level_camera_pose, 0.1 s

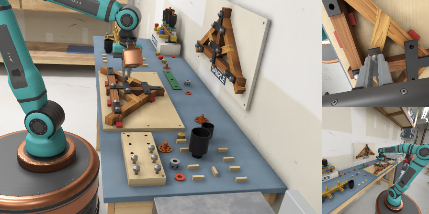R -92 477 1250, 0 100 0, 98 -1 20, 11. Base. Camera 560, 5 44 90, 99 -10 0
R477619563500600500598499520011 B500500500

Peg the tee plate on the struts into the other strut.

R477625563500600500598500520010
